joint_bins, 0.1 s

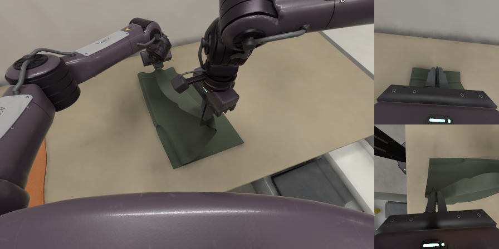R joints 122 28 -110 119 -67 24 62, 384 -49 427, -4 9 -100, 87 50 1, 4. L joints 77 13 -88 49 -53 -41 134, 746 143 290, 60 25 -76, 36 -93 -2, 6. Torso joints 816. Base. Head 0 60. Camera 124 1 830, 49 0 -87, 0 -100 0

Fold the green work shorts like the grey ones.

123 140 126 128 134 129 121 0 128 125 128 124 127 128 127 15 128 128 128 128 128 128
